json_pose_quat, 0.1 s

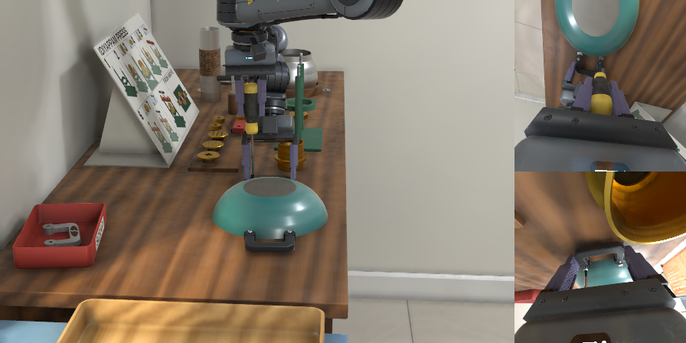R 72 -101 23, 26 42 -87, -86 52 0, 85. L 119 -93 174, -1 1 -100, 87 -49 -1, 30. Base. Camera 910 1319 643, -46 -81 -35, -87 50 -1
{"right": {"position": [0.072, -0.101, 0.023], "rotation": [0.224, -0.475, 0.842, 0.126], "gripper": 0.085}, "left": {"position": [0.119, -0.093, 0.174], "rotation": [0.005, -0.863, -0.505, 0.003], "gripper": 0.030}, "base": [0.000, 0.000, 0.000]}

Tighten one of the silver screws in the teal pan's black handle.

{"right": {"position": [0.072, -0.101, 0.022], "rotation": [0.223, -0.475, 0.842, 0.127], "gripper": 0.075}, "left": {"position": [0.119, -0.093, 0.171], "rotation": [0.001, -0.957, -0.289, -0.001], "gripper": 0.000}}
